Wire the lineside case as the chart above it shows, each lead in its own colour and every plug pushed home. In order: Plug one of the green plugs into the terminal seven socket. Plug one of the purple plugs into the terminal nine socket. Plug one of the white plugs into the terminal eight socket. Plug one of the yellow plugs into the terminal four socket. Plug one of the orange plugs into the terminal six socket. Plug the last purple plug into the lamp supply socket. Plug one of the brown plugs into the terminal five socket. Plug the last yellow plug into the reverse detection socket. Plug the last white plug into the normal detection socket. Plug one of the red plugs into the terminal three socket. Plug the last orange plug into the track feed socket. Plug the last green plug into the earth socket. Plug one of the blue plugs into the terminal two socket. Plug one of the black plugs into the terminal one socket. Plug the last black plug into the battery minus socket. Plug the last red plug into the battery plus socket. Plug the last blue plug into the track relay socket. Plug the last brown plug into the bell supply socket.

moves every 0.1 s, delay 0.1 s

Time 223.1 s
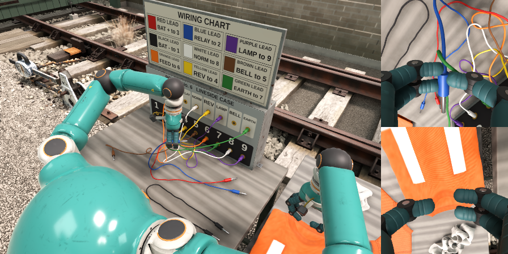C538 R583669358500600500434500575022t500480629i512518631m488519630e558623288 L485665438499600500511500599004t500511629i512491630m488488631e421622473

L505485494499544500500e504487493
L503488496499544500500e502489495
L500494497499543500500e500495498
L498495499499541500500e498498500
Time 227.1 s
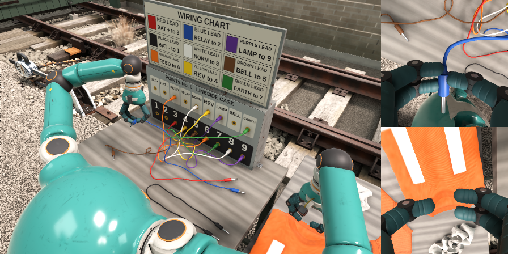C538 R583669357500600500434500575022t500480629i512518631m488519630e558623288 L445658463498598482599500486004t500511629i512491630m488488631e375623473

L490489515486460500500
L490497512491460499500
L491500509495459499500e467497484
L493500508497459498500e468495482
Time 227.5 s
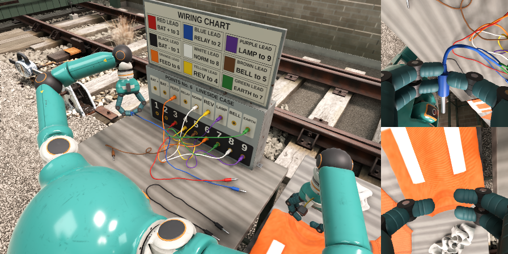C538 R583669358500600500433500575022t500480629i512518631m488519630e558623288 L442655468513594469592500539004t500511629i512491630m488488631e367624470

L493500508498459498500
L493501509499459499500
L493503510500459500500
L493506510501458501500
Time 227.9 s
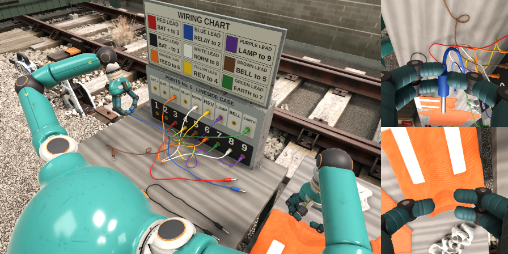C538 R583669357500600500434500575022t500480629i512518631m488519630e558623288 L439655472532593481551500586004t500511629i512491630m488488631e354622462

L493511511501457503500
L494515512500458503500
L495518513500459504500
L496521514500462505500
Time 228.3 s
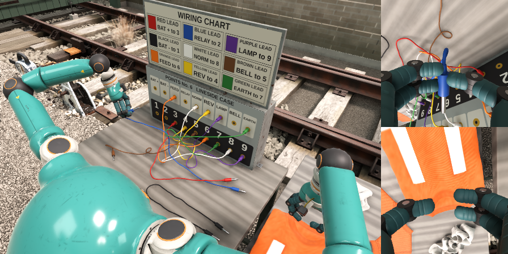C538 R583669357500600500434500575022t500480629i512518631m488519630e558623288 L436660478534594503489500599004t500511629i512491630m488488631e347622456

L498527518498465507500
L500533521496468508500
L504539524495473509500
L508542525493477509500e531510524
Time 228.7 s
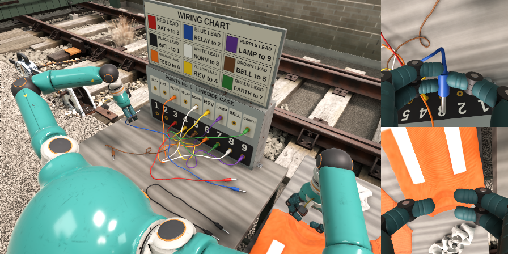C538 R583669357500600500434500575022t500480629i512518631m488519630e558623288 L435674486518597513442500581004t500511629i512491630m488488631e351624460

L513541525493482509500
L518537525494488507500
L522534525494492506500
L525530526495495504500
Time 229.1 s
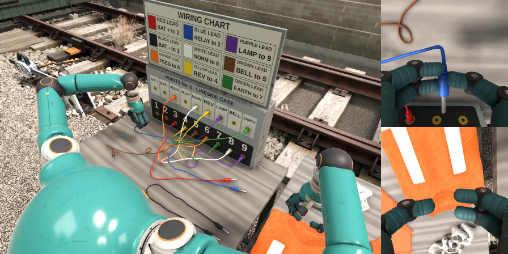C538 R583669357500600500434500575022t500480629i512518631m488519630e558623288 L442691497504600505424500565004t500511629i512491630m488488631e366630471

L528524526497498503500
L531518525499499502500
L528512520
L521507515
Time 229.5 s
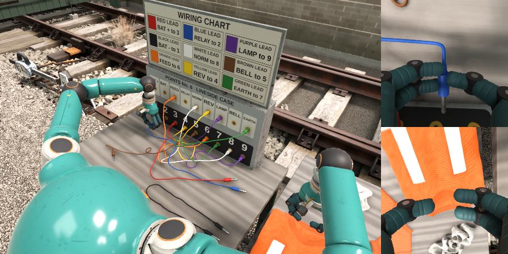C538 R583669357500600500434500575022t500480629i512518631m488519630e558623288 L454701508499600500421500562004t500511629i512491630m488488631e384637478

L511503508
L504501502
hold
hold
